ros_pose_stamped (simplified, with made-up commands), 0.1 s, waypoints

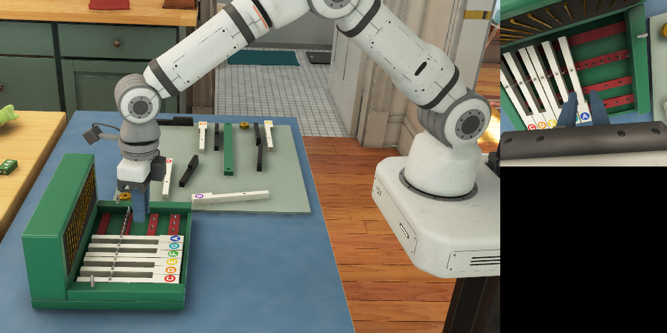R 688 98 971, 1 0 -100, -27 -96 0, 19. Camera 647 1046 1571, -15 -87 -47, -99 14 5
pose: {position: {x: 0.6877, y: 0.0978, z: 0.9707}, orientation: {x: -0.991, y: 0.136, z: -0.004, w: 0.001}}
gripper: {position: 0.0185}

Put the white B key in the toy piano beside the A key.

pose: {position: {x: 0.6411, y: 0.0539, z: 0.9707}, orientation: {x: -0.896, y: 0.444, z: 0.002, w: -0.001}}
